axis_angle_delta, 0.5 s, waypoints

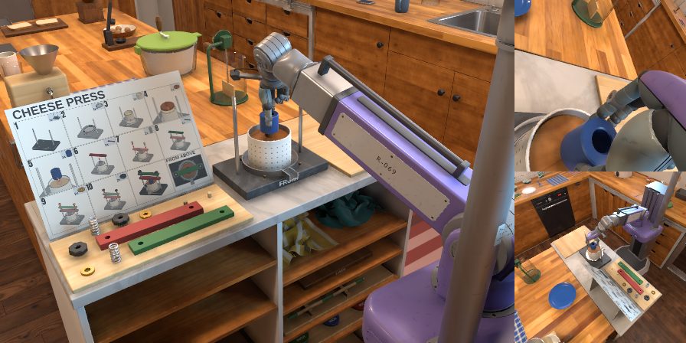R 646 93 162, 0 -1 -100, 86 -52 0, 41, tips 15 15 122, 23 71 123, 6 72 123, -8 29 64, -17 31 56. Camera -383 698 698, 76 -42 -50, -50 -87 -3

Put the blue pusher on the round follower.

position: 0.0 0.1 -1.3; gripper: 2.6; thumb: 0.1 1.1 -0.2; index: -0.1 -0.6 -0.1; middle: 0.0 -0.5 -0.1; ring: 0.0 0.0 -0.1; little: 0.0 0.0 0.1
